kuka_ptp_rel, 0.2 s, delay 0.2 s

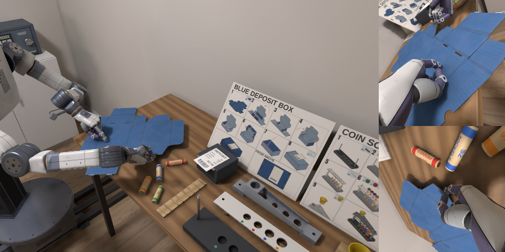R joints 55 13 -12 46 69 -78 87, 749 -126 849, 15 99 0, 32 -5 -95, 0, tips 33 78 94, 29 110 121, 5 40 64, -10 38 59, -22 37 54. L joints 40 18 -61 117 9 -91 54, 494 -17 785, 13 -3 -99, -96 23 -14, 0, tips 33 -78 94, 28 -111 121, 5 -40 64, -10 -38 59, -22 -38 55. Torso joints 582. Base. Camera 962 -979 1553, -3 81 -58, 100 4 0

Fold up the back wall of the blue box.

R: PTP_REL {A1 -0.06, A2 0.03, A3 0.01, A4 0.17, A5 0.00, A6 -0.03, A7 0.09}
L: PTP_REL {A1 -0.03, A2 -0.03, A3 -0.05, A4 0.06, A5 -0.08, A6 -0.06, A7 0.04}
